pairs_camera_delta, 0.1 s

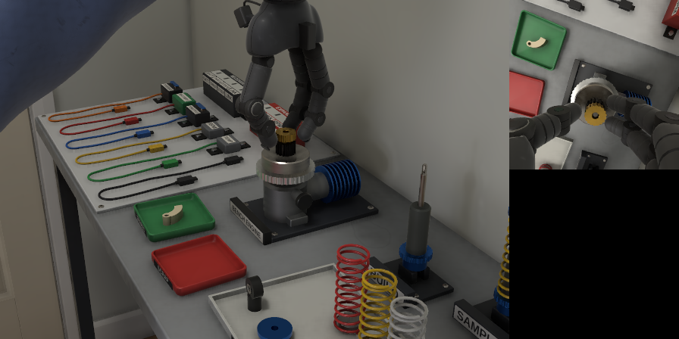R 40 -56 987, 1 89 45, 75 -30 59, 30, tips 0 -27 177, 15 25 178, -15 25 178. Camera 529, -1 -90 -45

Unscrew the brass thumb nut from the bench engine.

position x=+0 y=+0 z=+0 grip=-10 thumb thumb_x=+0 thumb_y=+4 thumb_z=+0 index index_x=+0 index_y=-4 index_z=+0 middle middle_x=+0 middle_y=-4 middle_z=+0
